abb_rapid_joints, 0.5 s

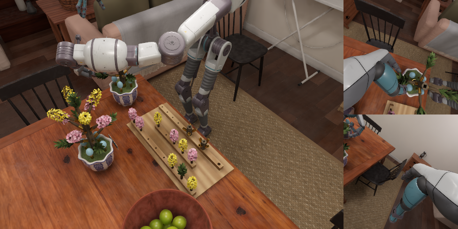R joints -23 67 43 129 65 -73 24, 469 -504 1114, 0 0 -100, 100 0 0, 119, tips 21 -14 152, 30 130 154, 6 130 155. L joints 83 8 -67 52 89 -100 -3, 708 -57 1028, -71 23 -67, -33 73 60, 30, tips 22 -23 153, 22 -93 155, 9 -54 90. Torso joints 551. Base. Camera 1083 948 1866, -42 -50 -76, -75 66 -1
T_ROB_R: MoveAbsJ [-23.2,67.3,43.2,129.5,65.0,-72.9,23.5], vmax, fine, tool0;
T_ROB_R: g_MoveTo 119.0;
T_ROB_R: Set_thumb [21.3,-13.6,151.9];
T_ROB_R: Set_index [30.0,129.6,153.6];
T_ROB_R: Set_middle [5.7,130.3,154.5];
T_ROB_L: MoveAbsJ [82.7,8.0,-67.4,51.8,89.5,-100.1,-3.1], vmax, fine, tool0;
T_ROB_L: g_MoveTo 30.0;
T_ROB_L: Set_thumb [21.5,-23.0,153.4];
T_ROB_L: Set_index [21.7,-92.9,155.2];
T_ROB_L: Set_middle [8.5,-54.1,90.2];
Set_torso [550.5];
Set_base [0.0,0.0,0.0];

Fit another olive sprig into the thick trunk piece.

T_ROB_R: MoveAbsJ [-23.2,67.4,43.2,129.7,64.9,-73.0,23.8], vmax, fine, tool0;
T_ROB_L: MoveAbsJ [86.0,7.2,-66.3,45.6,88.0,-100.1,-6.0], vmax, fine, tool0;
T_ROB_L: g_MoveTo 31.4;
T_ROB_L: Set_thumb [21.5,-22.7,153.4];
T_ROB_L: Set_index [21.7,-93.4,154.7];
T_ROB_L: Set_middle [8.5,-54.6,94.1];
Set_base [0.1,-0.1,0.0];
